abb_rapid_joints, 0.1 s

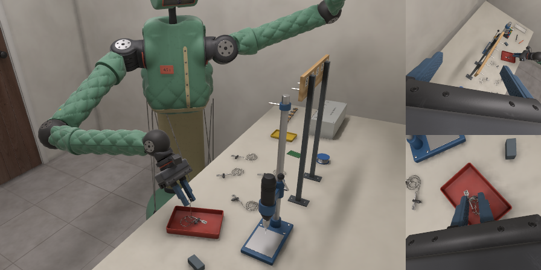R joints 65 31 -69 98 -122 64 19, 875 25 94, 44 43 -79, 70 -71 0, 19. L joints 20 105 20 106 -70 76 10, 597 589 681, 72 -17 -67, -23 -97 0, 110. Torso joints 633. Camera 1718 33 754, -89 5 -46, 7 100 -4
T_ROB_R: MoveAbsJ [65.1,30.6,-69.2,98.3,-122.4,63.6,19.1], vmax, fine, tool0;
T_ROB_R: g_MoveTo 18.7;
T_ROB_L: MoveAbsJ [20.0,105.3,20.3,105.9,-69.8,75.6,9.7], vmax, fine, tool0;
T_ROB_L: g_MoveTo 110.0;
Set_torso [632.6];

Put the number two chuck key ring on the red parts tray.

T_ROB_R: MoveAbsJ [63.0,31.2,-69.8,97.8,-123.9,61.4,18.6], vmax, fine, tool0;
T_ROB_R: g_MoveTo 14.9;
